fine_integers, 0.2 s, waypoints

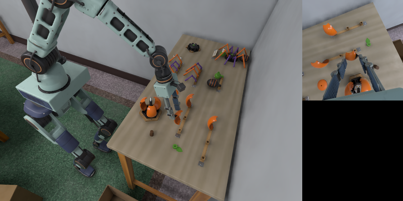R 616 121 924, 34 -3 -94, -9 -100 0, 47. Base. Camera 720 -367 1569, -27 59 -76, 90 43 1
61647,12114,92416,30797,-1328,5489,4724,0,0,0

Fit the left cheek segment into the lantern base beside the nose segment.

58089,16849,94116,30191,-4213,5267,4165,0,6,0
